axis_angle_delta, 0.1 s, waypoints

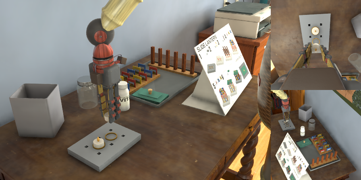R 687 274 123, -1 -1 -100, 93 -38 -1, 34. Base. Camera 350 1041 629, 27 -85 -45, -96 -28 -3

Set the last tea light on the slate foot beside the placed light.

position: 0.1 0.4 -4.8; rotation: 0.78 -0.32 0.55 1.0; gripper: 3.1
base: 0.0 -0.1 0.0
